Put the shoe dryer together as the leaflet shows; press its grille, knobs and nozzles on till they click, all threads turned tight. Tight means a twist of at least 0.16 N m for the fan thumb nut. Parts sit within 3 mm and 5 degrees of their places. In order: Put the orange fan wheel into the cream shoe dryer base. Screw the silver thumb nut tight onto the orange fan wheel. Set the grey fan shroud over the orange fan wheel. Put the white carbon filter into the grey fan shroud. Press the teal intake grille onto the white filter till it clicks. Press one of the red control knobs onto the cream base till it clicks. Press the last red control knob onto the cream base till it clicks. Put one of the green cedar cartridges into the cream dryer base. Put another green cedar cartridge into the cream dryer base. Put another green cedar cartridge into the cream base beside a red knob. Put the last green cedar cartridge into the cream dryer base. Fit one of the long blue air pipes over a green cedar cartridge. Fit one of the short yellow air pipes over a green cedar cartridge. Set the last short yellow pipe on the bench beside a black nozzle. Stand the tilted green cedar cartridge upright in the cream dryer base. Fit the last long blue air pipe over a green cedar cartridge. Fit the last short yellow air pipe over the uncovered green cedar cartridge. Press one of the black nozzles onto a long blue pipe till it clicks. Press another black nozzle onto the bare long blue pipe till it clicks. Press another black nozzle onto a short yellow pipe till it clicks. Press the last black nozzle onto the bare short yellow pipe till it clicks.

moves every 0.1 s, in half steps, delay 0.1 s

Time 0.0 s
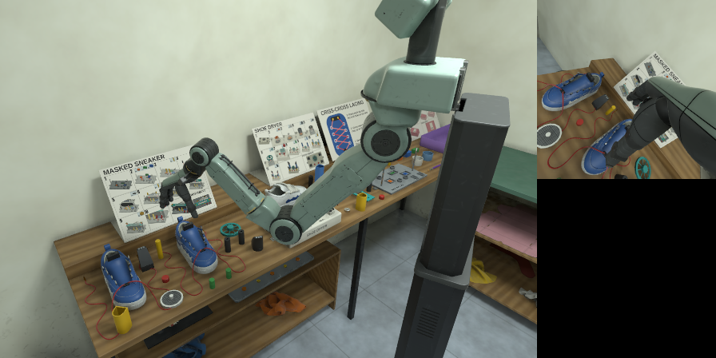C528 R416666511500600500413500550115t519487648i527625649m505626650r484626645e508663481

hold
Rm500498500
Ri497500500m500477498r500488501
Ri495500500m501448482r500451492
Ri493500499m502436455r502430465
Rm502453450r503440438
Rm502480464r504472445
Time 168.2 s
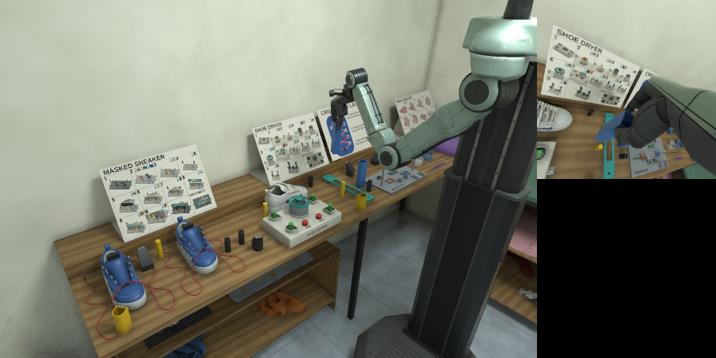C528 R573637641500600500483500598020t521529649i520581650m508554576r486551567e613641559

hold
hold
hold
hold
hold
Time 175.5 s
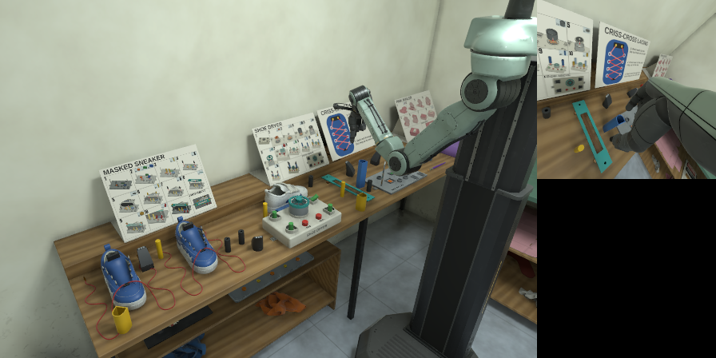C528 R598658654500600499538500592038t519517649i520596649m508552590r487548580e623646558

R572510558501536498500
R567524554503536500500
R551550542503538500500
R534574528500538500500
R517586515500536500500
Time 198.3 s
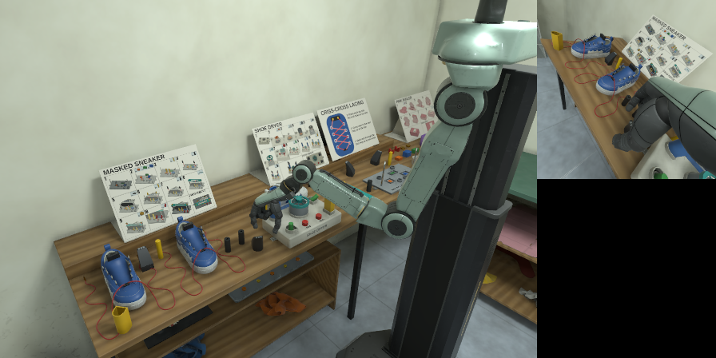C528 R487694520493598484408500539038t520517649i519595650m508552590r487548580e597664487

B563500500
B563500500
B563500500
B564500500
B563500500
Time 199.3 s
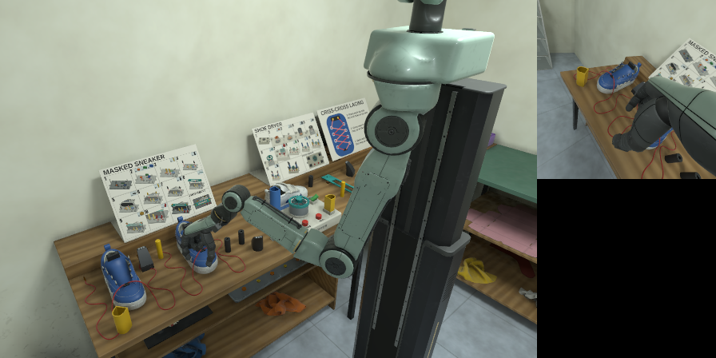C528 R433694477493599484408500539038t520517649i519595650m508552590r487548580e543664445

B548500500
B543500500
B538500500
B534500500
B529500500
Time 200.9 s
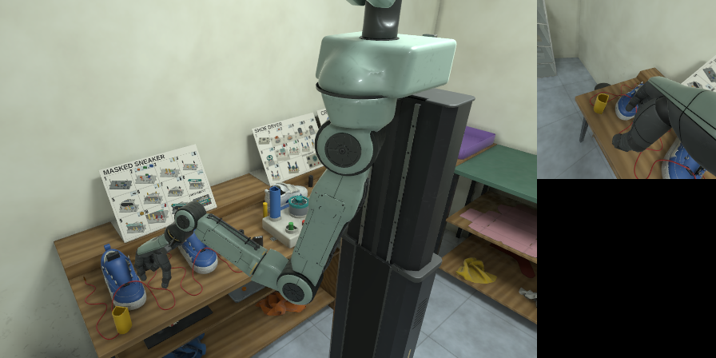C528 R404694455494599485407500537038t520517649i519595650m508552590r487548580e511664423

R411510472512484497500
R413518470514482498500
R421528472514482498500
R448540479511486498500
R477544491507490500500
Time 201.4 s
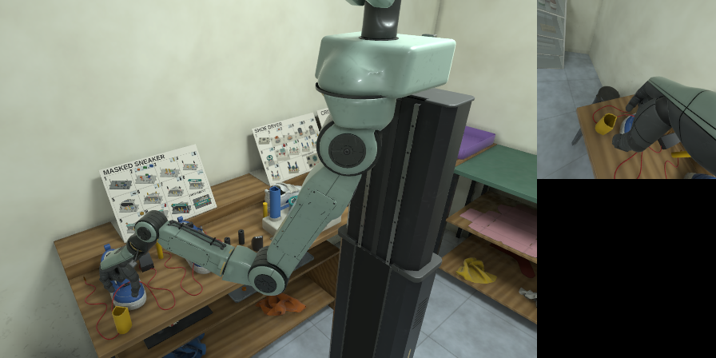C528 R381699448500600496402501522038t520517649i519595650m508552590r487548580e493657425

R494534498503494502500
R499520502
R502510501
hold
R500502500
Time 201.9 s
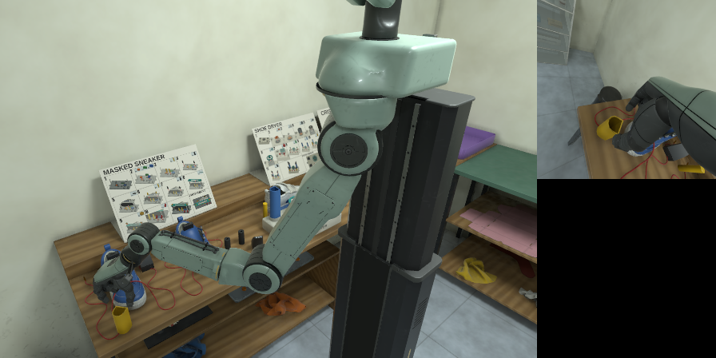C528 R378706447500600500401501517038t520517649i519595650m508552590r487548580e491656424

hold
hold
hold
hold
R500524500t499502500i500498500
R500546500t499505500i500495500
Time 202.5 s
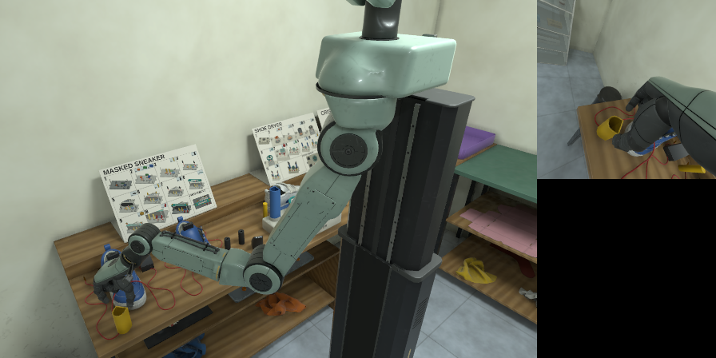C528 R378707448500600500402500517038t520517649i519595650m508552590r487548580e491657424

R500548500t500505500
R500536500502502501500t500505500i500494500
R500524500t500504500i500494500
R501514498t500504500i500494500
Rt500504500i500494500
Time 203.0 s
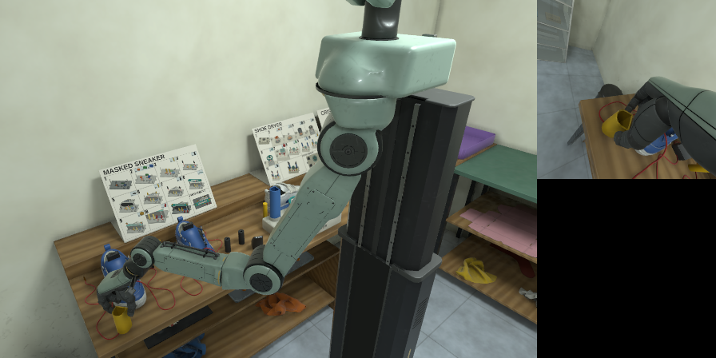C528 R378717448500600500402500518028t519523649i519588650m508552590r487548580e491657424

Rt500505500i501494500
Rt500505500i501494500
Rt500505500i500497500
Rt501507498i501493498m500500499r500500499
Rt501513497i502486496m500500496r500500497
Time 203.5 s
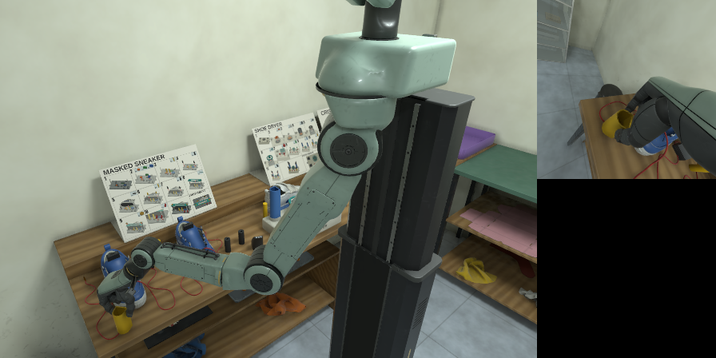C528 R378718447500600500402500518021t519528649i520582651m508552590r487548580e491657424

Rt502519495i503479494r500500496
Ri503481495m500500496
Rt502520495i503481495m500500496r500500497
Rm500500496r500500497
Rm500500496r500500497
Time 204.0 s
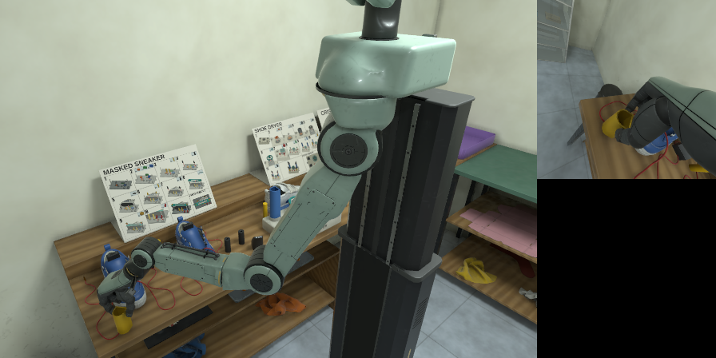C528 R378718447500600500402500518019t520529648i521581650m508553584r487548575e491657424

Rm500500496r500501497
Rm500500496r500501497
hold
Rm500501497r500501497
hold
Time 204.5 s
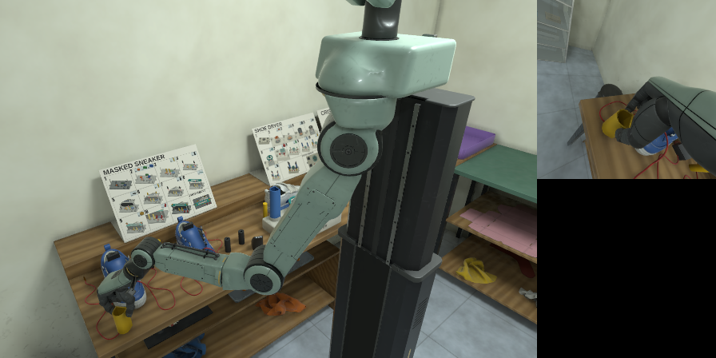C528 R378718447500600500402500518019t520529648i521581650m508553578r487549570e491657424

hold
R508454506500498500500r500502498
R519412514
R536404529
R552416541
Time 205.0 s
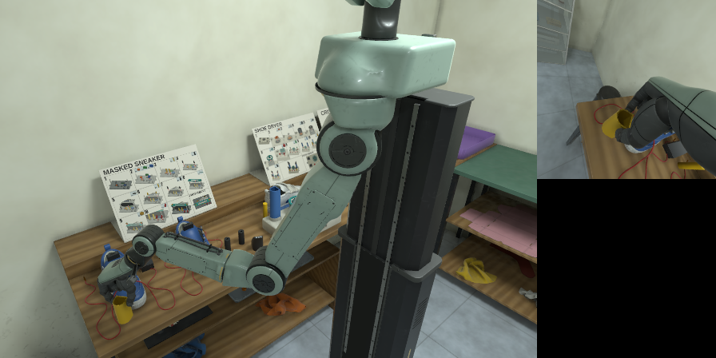C528 R381706450499600500402499517019t520529648i521581650m508554576r487552567e493658424

R559422548500498497500
R562426551500496497500
R564430555
R567438557
R573450559500498497500
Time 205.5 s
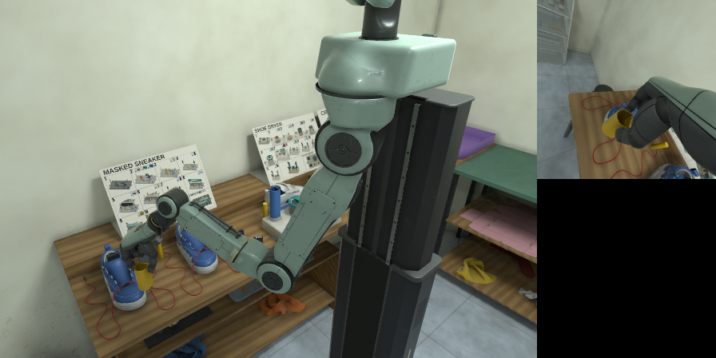C528 R397685463499600501401499516019t520529648i521581650m508554576r487552567e500660428

R577462564
R582478568500498497500
R583490569
R583496569500498497500
R582498568
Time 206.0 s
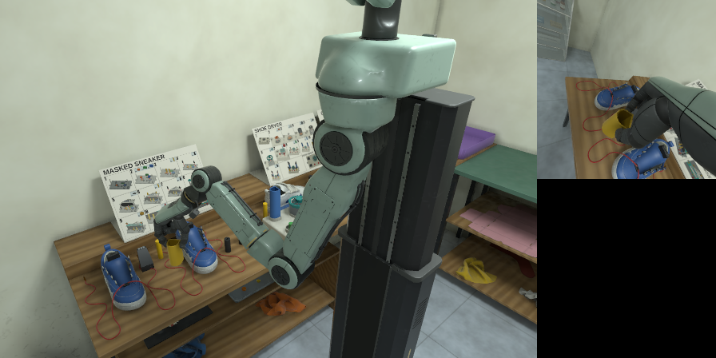C528 R419678481500600500401500514019t520529648i521581650m508554576r487552567e508661433

R569500558500498500500
R554502545
R529502524
R510500507
hold
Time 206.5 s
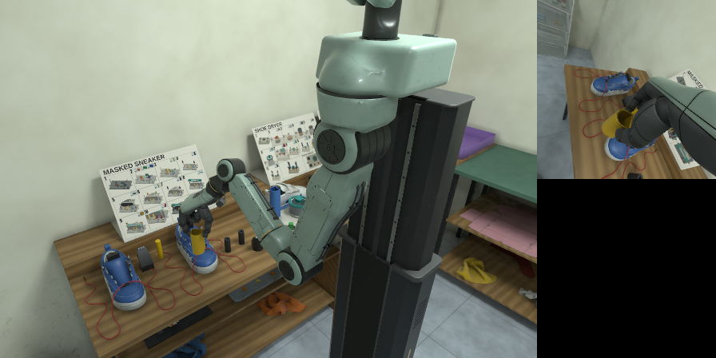C528 R433678493499600500401499513019t520529648i521581650m508554576r487552567e514662436

R500500500501500498500
R500500500
B500500496
B500500488
B500500479
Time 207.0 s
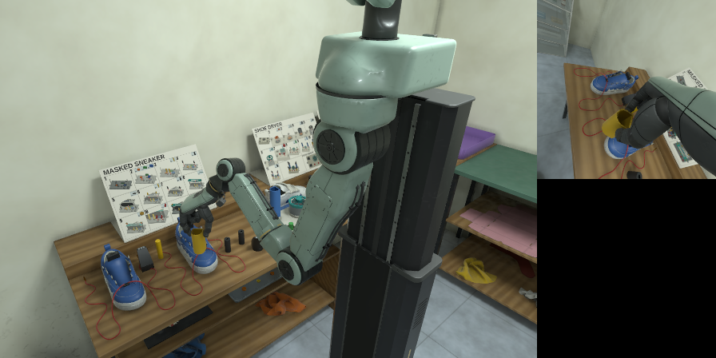C528 R434678494500600501401500514019t520529648i521581650m508554576r487552567e513662436

B500500472
B500500465
R502500501 B500500458
B500500451
R502498501 B500500446
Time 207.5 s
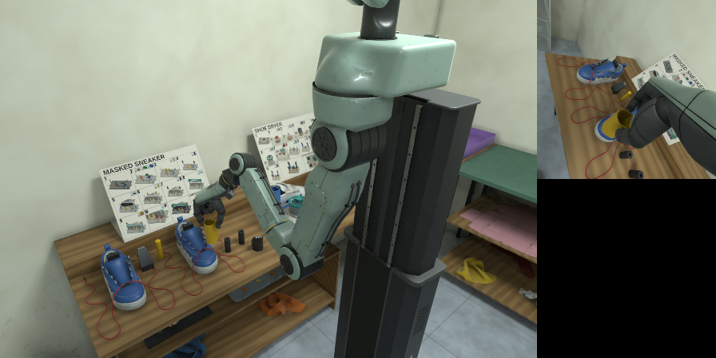C528 R444678509500600501404500527019t520529648i521581650m508554576r487552567e515662441

B500500442
B500500439
B500500436
R500500500 B500500435
Rt503519496 B500500435
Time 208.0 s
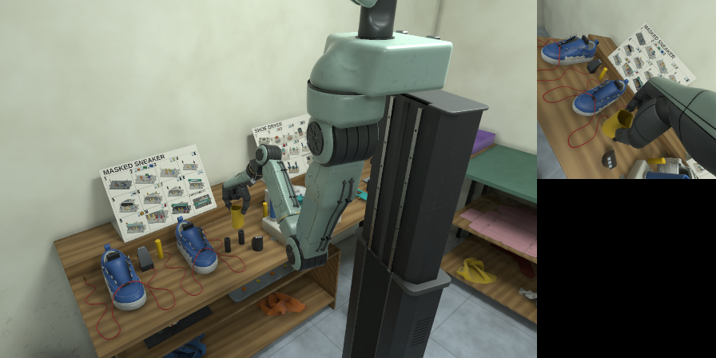C528 R467678531500600500412500548019t520529648i521581650m508554576r487552567e519662448

B500500436
B500500438
B500500440
B500500444
B500500449
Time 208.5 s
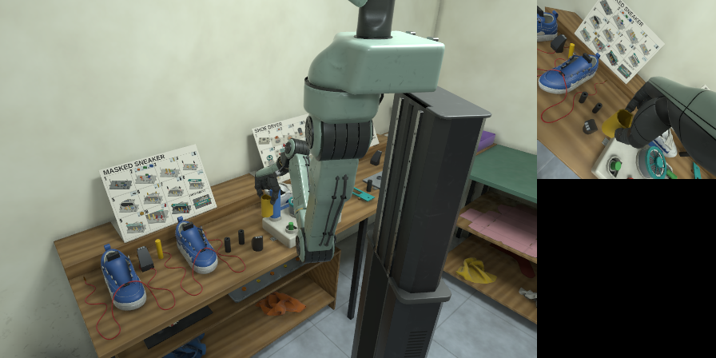C528 R495678548500600500427500568019t520529649i521581650m508554576r487552567e526662455

B500500455
B500500461
B500500468
R498500499 B500500475
B500500483
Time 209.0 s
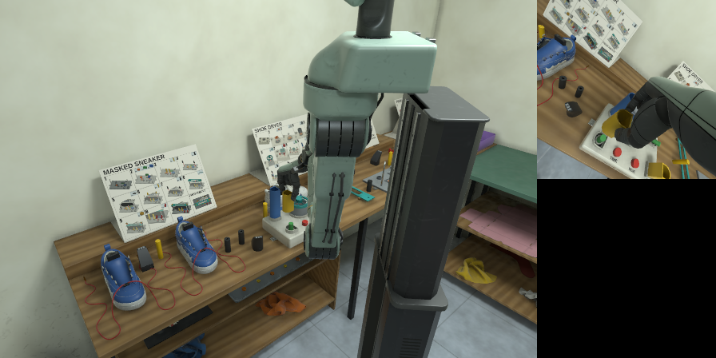C528 R514678555500600500438500578019t520529649i521581650m508554576r487552567e531662458

R498500499 B500500492
hold
hold
R504526501 B500500500
R508554503
